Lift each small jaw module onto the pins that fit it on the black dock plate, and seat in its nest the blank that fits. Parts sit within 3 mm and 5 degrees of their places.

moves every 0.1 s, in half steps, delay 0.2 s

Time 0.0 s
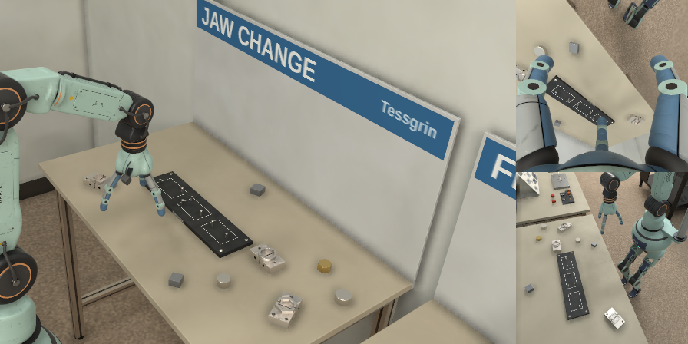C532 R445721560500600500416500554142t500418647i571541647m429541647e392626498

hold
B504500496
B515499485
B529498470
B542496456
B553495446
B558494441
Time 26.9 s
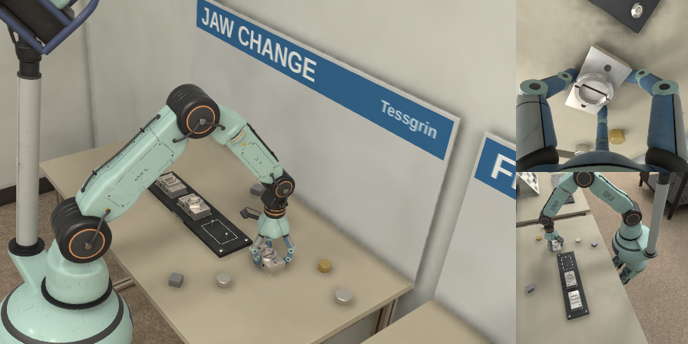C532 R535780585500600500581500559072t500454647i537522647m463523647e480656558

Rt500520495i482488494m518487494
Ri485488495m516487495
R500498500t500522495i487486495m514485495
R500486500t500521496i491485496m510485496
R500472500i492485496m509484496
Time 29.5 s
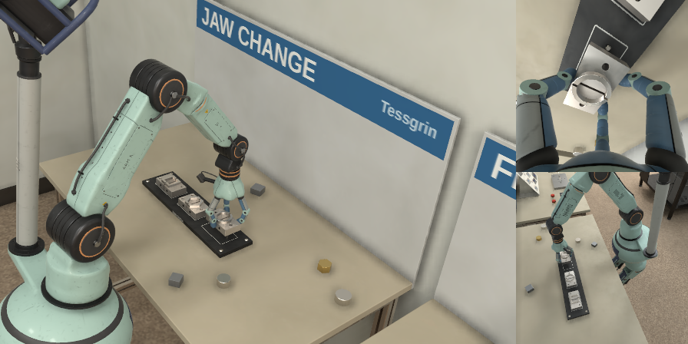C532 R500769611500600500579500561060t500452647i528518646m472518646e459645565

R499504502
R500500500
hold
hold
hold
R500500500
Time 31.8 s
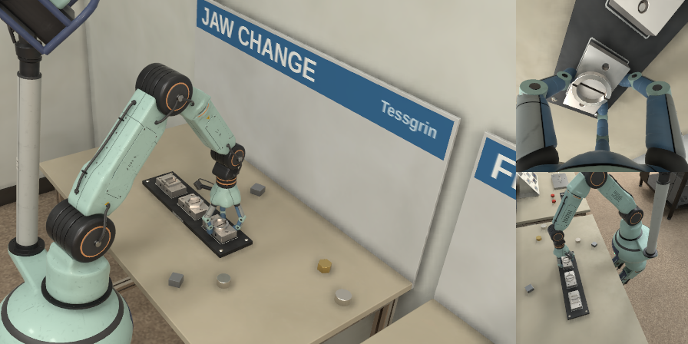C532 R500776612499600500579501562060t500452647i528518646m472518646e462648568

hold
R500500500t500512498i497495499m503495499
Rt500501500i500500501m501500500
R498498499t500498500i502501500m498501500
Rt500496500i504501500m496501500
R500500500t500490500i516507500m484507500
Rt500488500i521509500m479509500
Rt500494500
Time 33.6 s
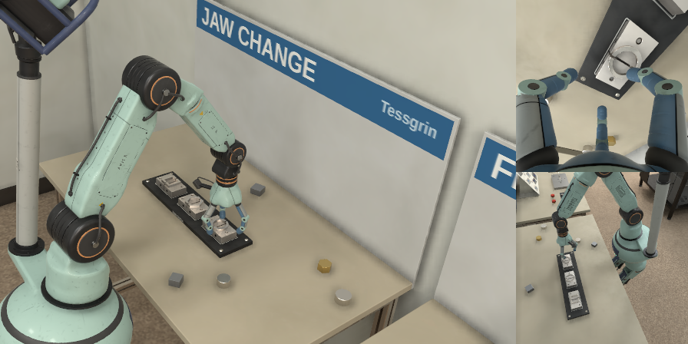C532 R501765592500600500579500561073t500455646i539522647m462522646e456638553

R506502395t500506499i491495498m508495498
R507506400t500502500i498499500m501499500
R506512408t500508499i491495498m509495498
R505520431t500502501i499499501m501499501
R503526458499500497500t500503499i495497499m504497499
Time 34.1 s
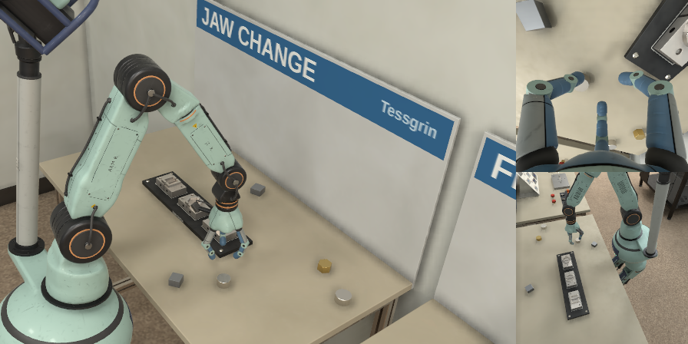C532 R502766564499600501579500561054t500464646i530517646m470517646e454634543

R502522484t500509498i489493497m511494497
R501516496t500500501i501501501m499501501
Rt500498501
hold
hold
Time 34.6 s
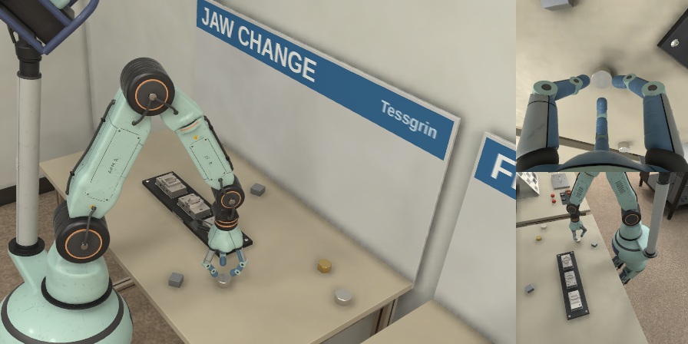C532 R502772556500600500579500561039t500471646i523513645m477513645e457636542

hold
hold
R500512500
R501522498499500502500
R501528498
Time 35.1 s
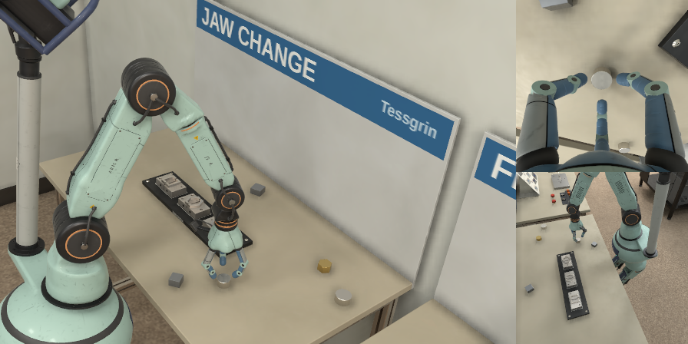C532 R502772556500600500579500561050t500467646i528516647m472516647e458636543

R502528501t500505500i495497500m505497500
R500520500t500511500i489494500m510494500
R500510500t500511500i489494500m510494500
Rt500511500i489493500m511494500
R500502500t500502499i496497498m504498498
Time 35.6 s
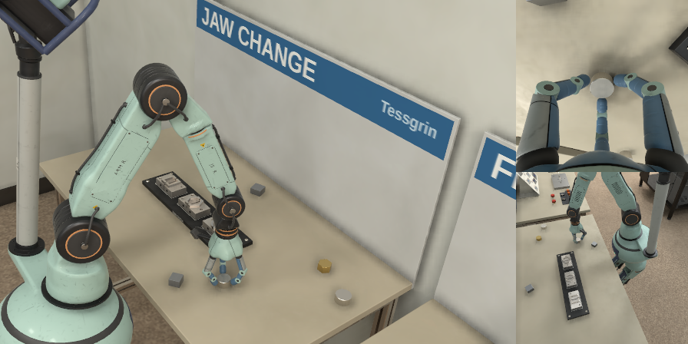C532 R502778556499600500579501561035t500475647i522513647m478513647e463639545

Rt500508496i488493494m512493494
Rt500514493i481489488m519489489
Rt500516492i478488487m521488488
Rt500516493i479488488
R500498500i480488489
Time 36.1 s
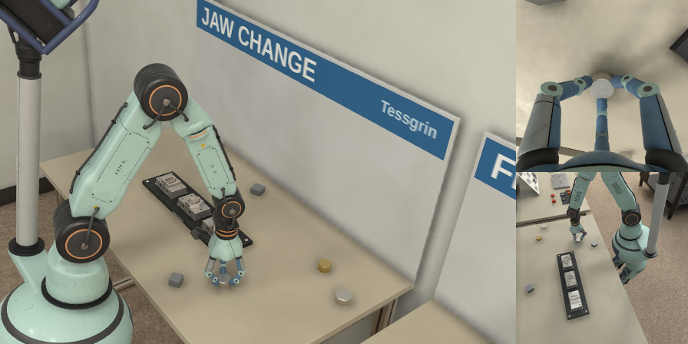C532 R502778556499600500579501561032t500476646i520512647m479512647e464639545

R500486500
R500472500
R500462500
R500458500
R500468500
R500486500
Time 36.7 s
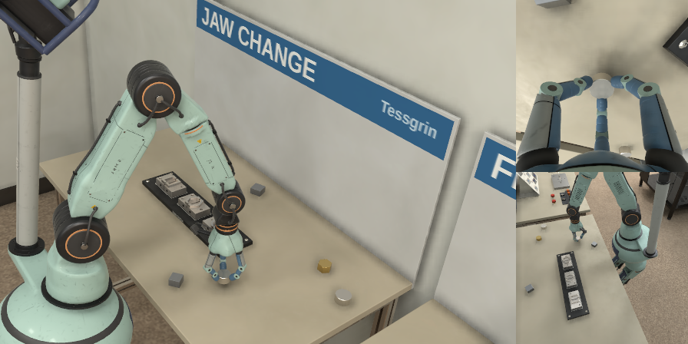C532 R502772556500600500579500561032t500476646i520512647m479512646e457635542

hold
hold
hold
R499484508
R498468523
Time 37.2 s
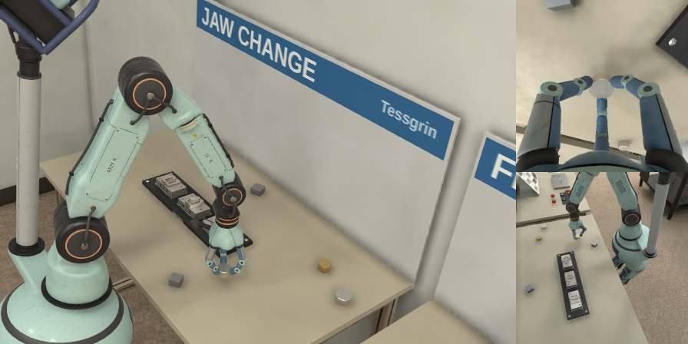C532 R502769556500600500579500561032t500476646i520512647m479512646e456635542

R492468555500494500500
R488474586500490500500
R488484603500488500500
R489494607502488501500
R488500609502488501500
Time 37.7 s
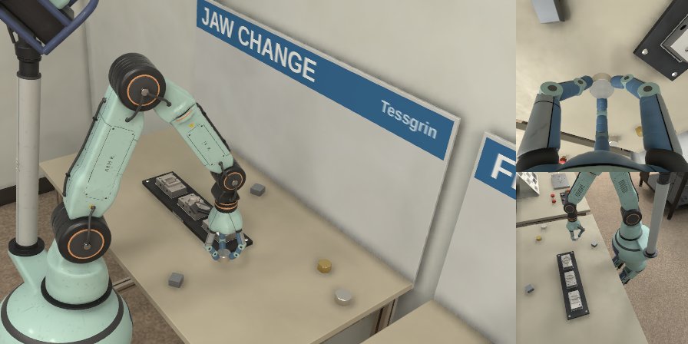C532 R501762570500600499576500565032t500476646i520512647m479512646e451634545

R486500608502488501500
R487504606502490501500
R487506600502490501500
R491510578
R494514554502496501500
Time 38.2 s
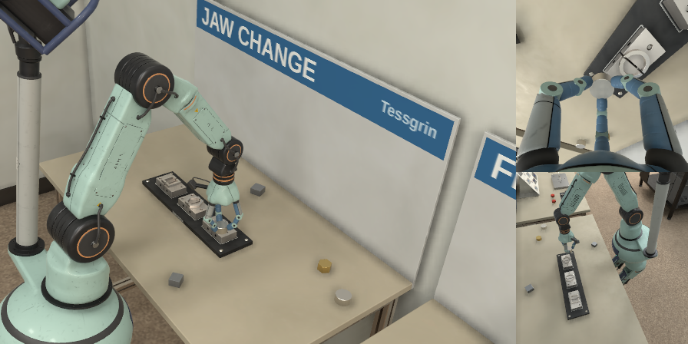C532 R498762599500600499569501573032t500476646i520512647m479512646e455639558

R498516527
R499512508
R500506500
hold
hold
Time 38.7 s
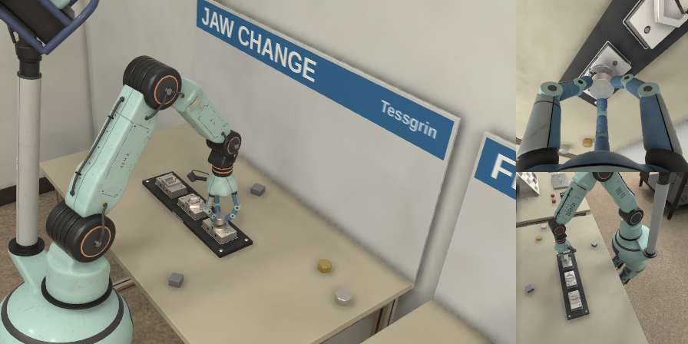C532 R497766609500600499566501575032t500476646i520512647m479512646e457642562

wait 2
R500504500
R500506500
R501506498
R501506498
R500506500
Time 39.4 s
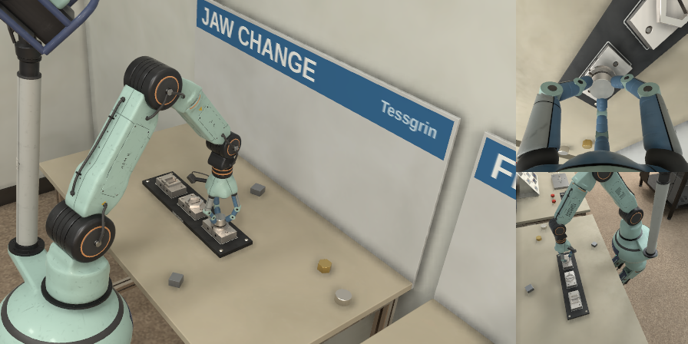C532 R497767609500600500567501575032t500476646i520512647m479512646e457642563

R499508502
R499508502
R500508500m519488489
R501506498
R500504500
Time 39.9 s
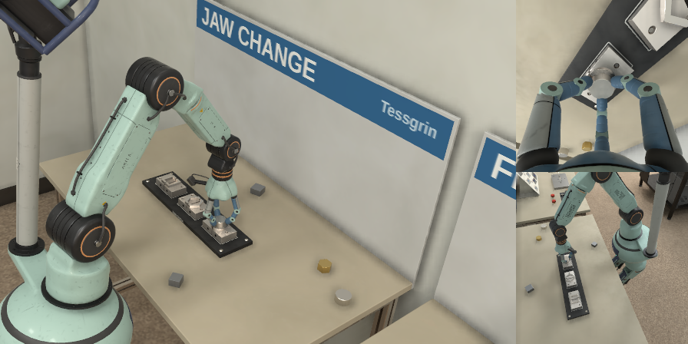C532 R497769609500600500567500575032t500476646i520512647m479512646e458643564

R500502500
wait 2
Rt500512495i485491492m515491492
R500500500t500504499i495497498m505497498
Rt500499500i501500500m499500500
Rt500497500i503501500m497501500
R500500500t500495500i504502500m496502500
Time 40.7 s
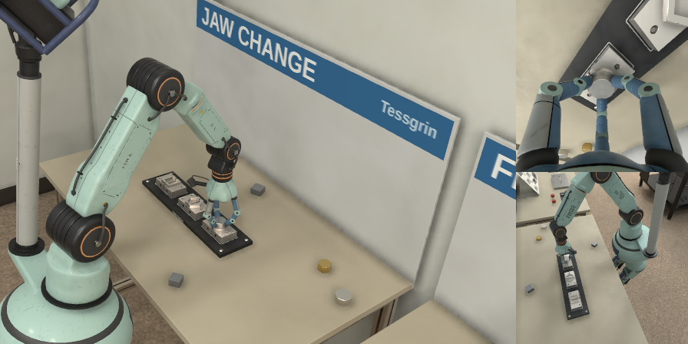C532 R497770609500600500567501575034t500475646i521512647m478512646e458644564

Rt500492500i508505500m493504500
Rt500494500i506504500
R500498500t500497500m496503500
R503484499m499501500
R508468497
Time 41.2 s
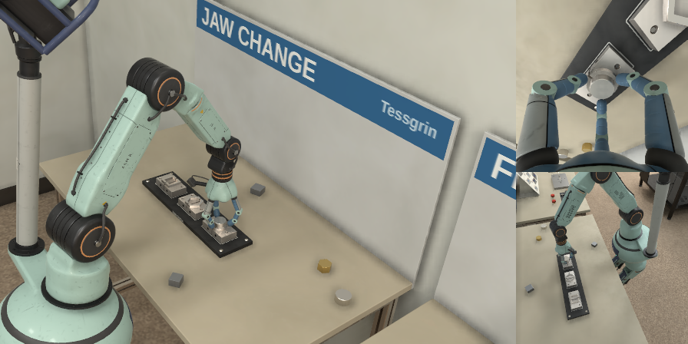C532 R497769609500600500567500575050t500467646i529517647m471516647e458643564

R539466483499502497500
R574474470i499499500
R595484464500504500500t500503499i495497498m505497498
R599494459499506502500t500501500i499499500m501500500
R599498459500506500500t500503500i496498499m504498499
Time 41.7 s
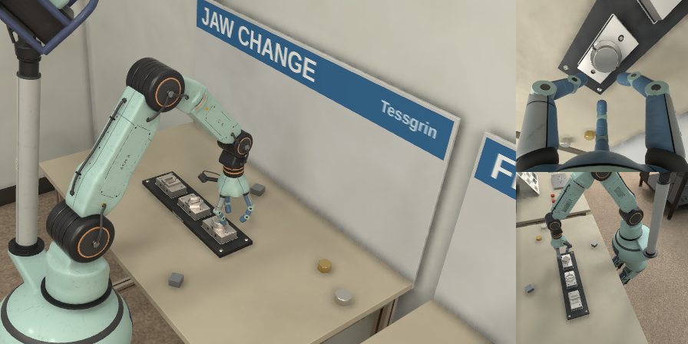C532 R510762604500600500568500573049t500467646i528516647m472516646e461643560

R599500461501506498500t500499501i501501501m499501501
R599500461501508498500
R599500459498508499500
R599500459498506499500
R599500461501506498500i501500500
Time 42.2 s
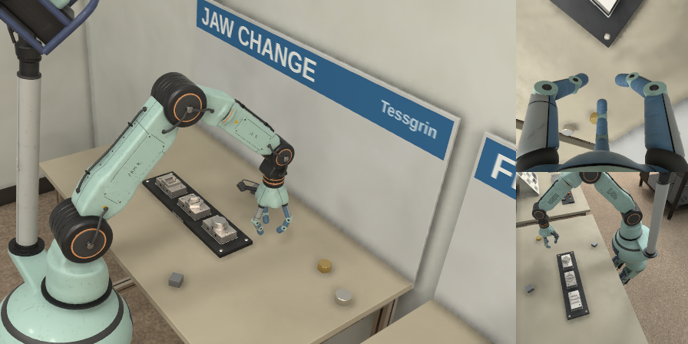C532 R538762592499600500573501569047t500468647i527516647m473516647e475651557

R599502461501506498500
R597504460499506497500
R594514461499506497500
R589526464501506498500
R561536474
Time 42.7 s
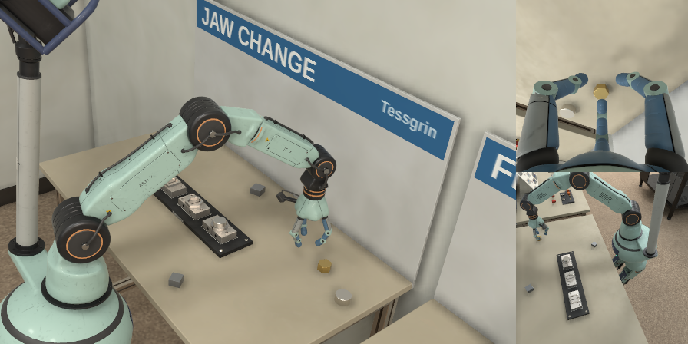C532 R565763581499600500576501565048t500468647i528516647m473516647e490665554

R530538488
R511530498
R504518501
R500508500
hold
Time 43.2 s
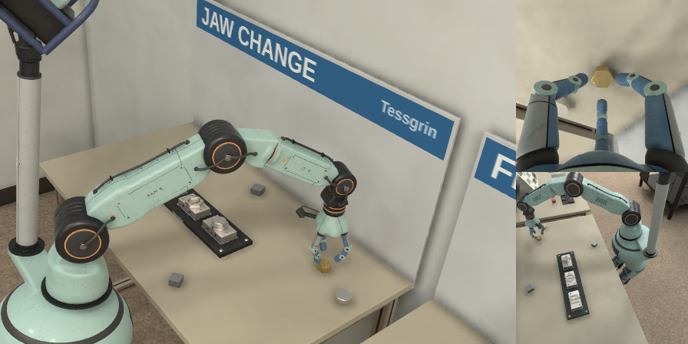C532 R574771578500600500577500563048t500468647i528516647m473516647e497675553

hold
hold
hold
R499512502
R499522502
R501528503
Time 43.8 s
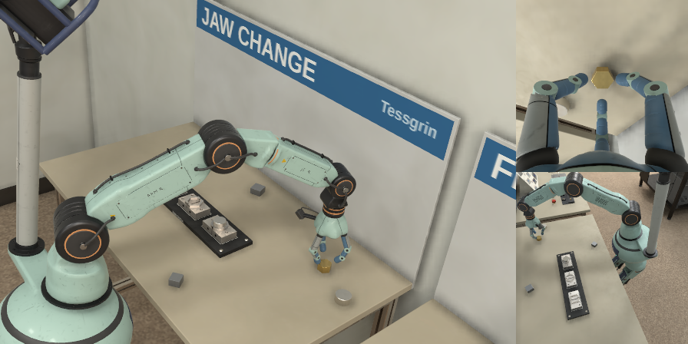C532 R574772578500600500577500563048t500468647i528516647m473516647e497675553

R502526501500502500500t500507500i494497500m505497500
R500520500t500513500i489494500m510494500
R500512500t500513500i489494500m510494500
Rt500511500i489494500m511494500
Rt500505497i494496497m507496497
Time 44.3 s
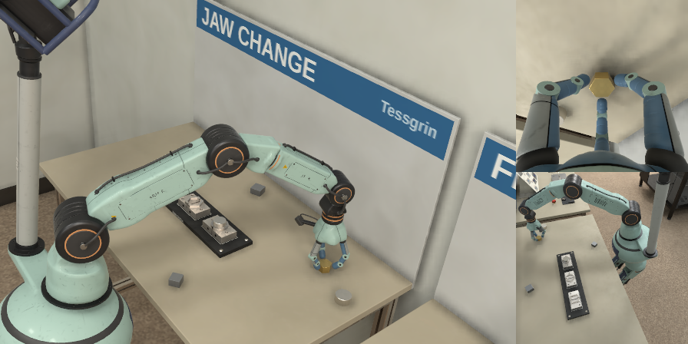C532 R574778578500600500578500563034t500476647i522513647m478513647e499678554

R500504500t500511493i486492491m514491491
Rt500516490i480488486m521487486
Rt500516492i481489488m520488488
Ri482489490
R500498500m519489490
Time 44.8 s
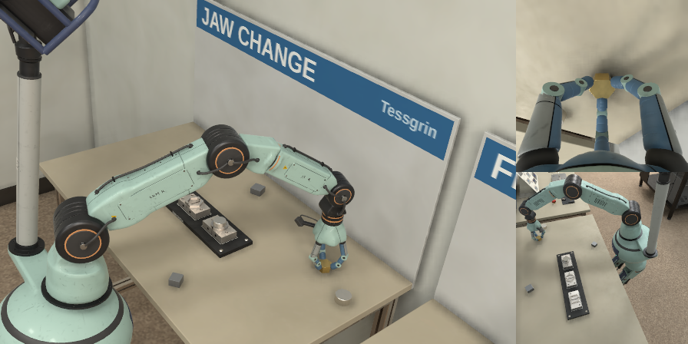C532 R574779578500600500578500563030t500478646i520512646m479512646e499678554

R500486500
R500472500
R500458500
R500456500
R500468500
R500484500
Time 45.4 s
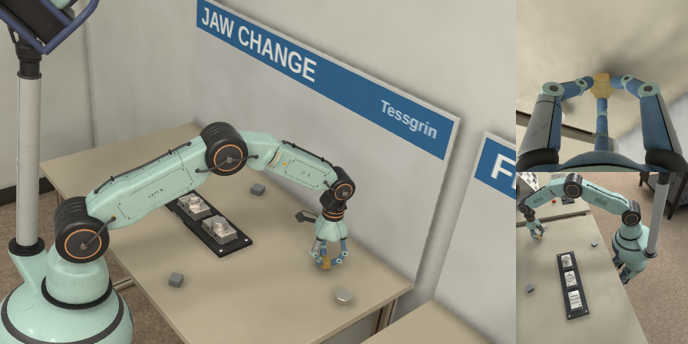C532 R574772578500600500578500563030t500477646i520511646m480512646e497675553

R500494500
hold
hold
R495484502
R486468508
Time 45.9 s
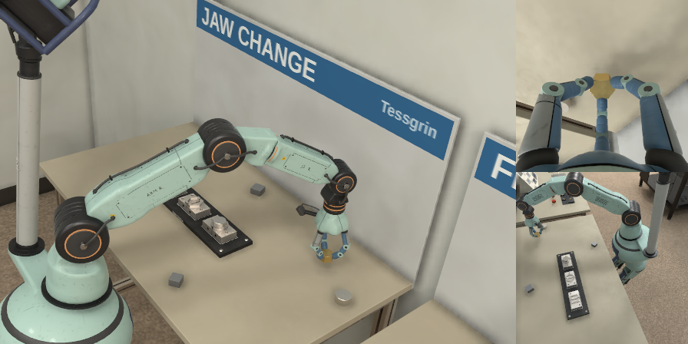C532 R574769578500600500578500563030t500477646i520511646m480512646e497674553

R464458522
R436460538
R420472546
R411486552
R411496553m519488489
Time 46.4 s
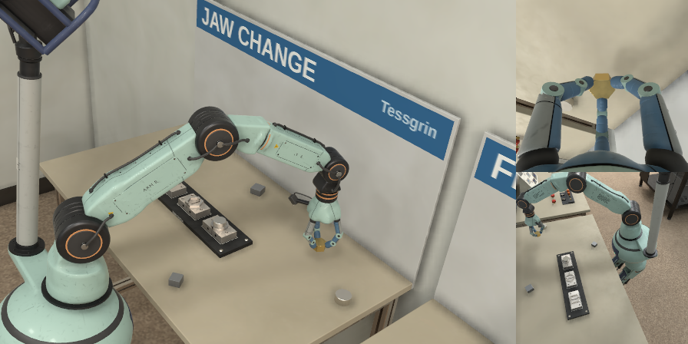C532 R564761584500600500578499563030t500477646i520511646m480512646e487662555

R411498552499502502500
R411498552
R411498553
R413498552500500500500
R411498552
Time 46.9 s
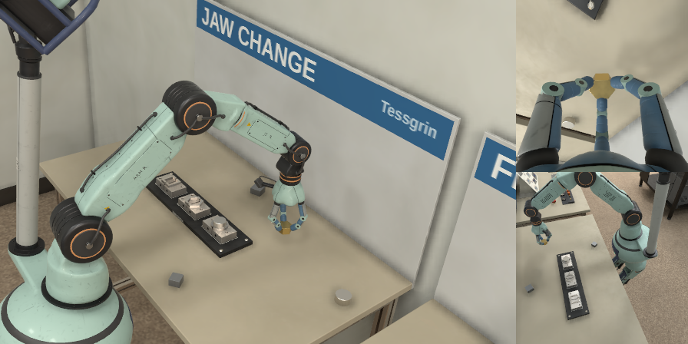C532 R539760599500600499578500562030t500477646i520511646m480512646e474652561

R411498552
R411498553499502502500
R411498553
R411500552
R411498552
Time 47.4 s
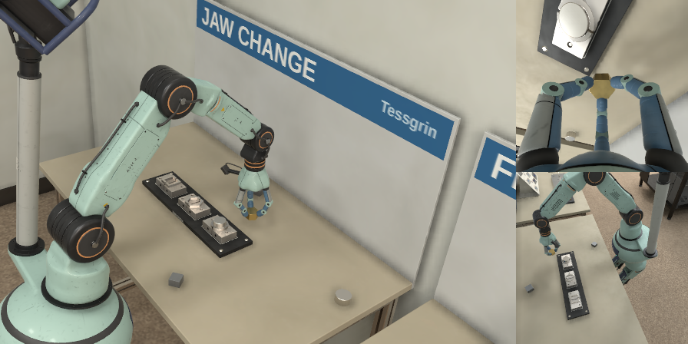C532 R515760613501600499579500561030t500477646i520511646m480512646e462646565

R411498552
R411500553500502500500
R411502553
R414506550
R423512545
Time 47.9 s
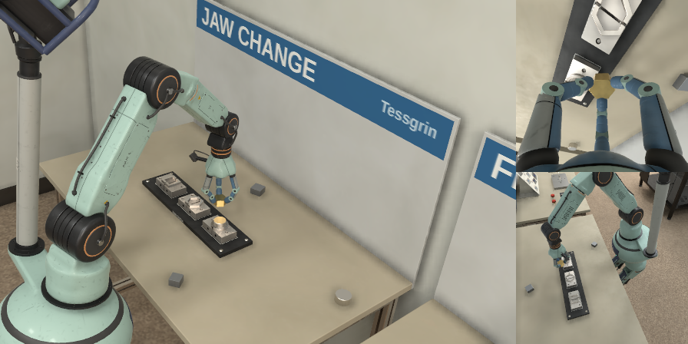C532 R491760628502600498579500561030t500477646i520511646m480512646e453645570

R445520532
R467524519m518487489
R486520509
R497512501502500501500
hold
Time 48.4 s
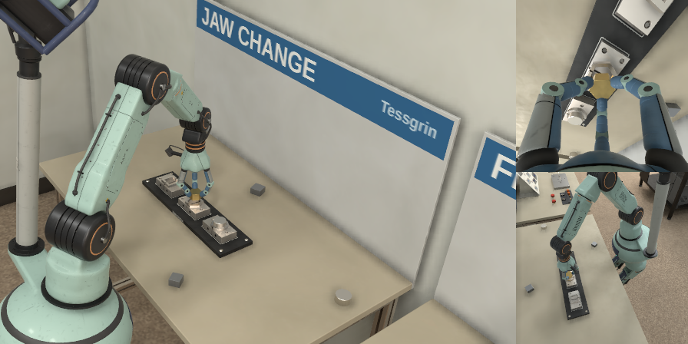C532 R475765637502600498580500561030t500477646i520511646m479512646e449647576

hold
hold
hold
hold
R501502498501498503500
R503504497
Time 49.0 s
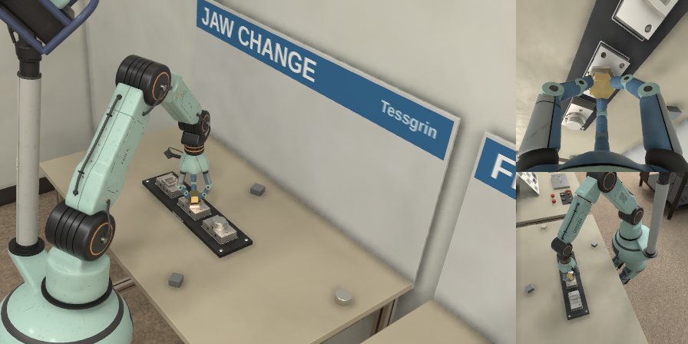C532 R475766637501600499580500561030t500477646i520511646m479511646e449647576

R503506499501500503500
R500504500
R500504500
R500506500
R500508500
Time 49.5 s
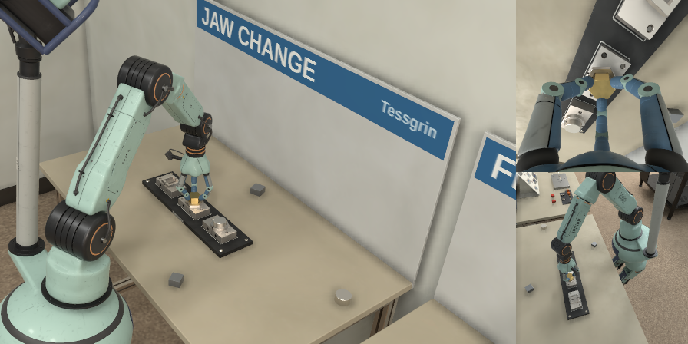C532 R475768637499600500579501561030t500477646i520511646m479511646e450648577

R500508500
R500506500
R500504500
hold
hold
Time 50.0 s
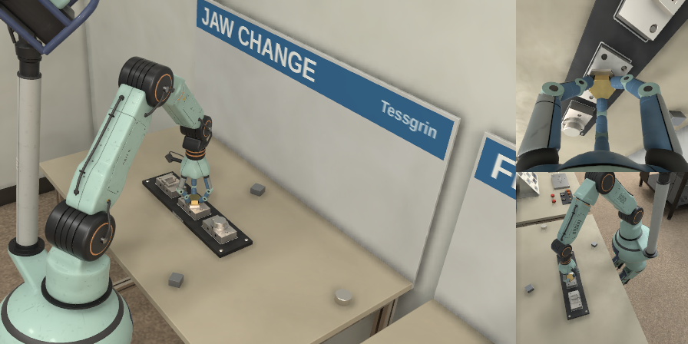C532 R475770637499600500579501561030t500477646i520511646m479511646e451648578

hold
Rt500508497i491494496m510494496
Rt500500501i499500500m501500500
Rt500498500i502501500m498501500
R500500500t500496500i503502500m497502500
Rt500493499i506504500m494503500
Rt500493500i507504500m494504500
R500498500i505503500m496502500
R500486500i502501500
R500468500
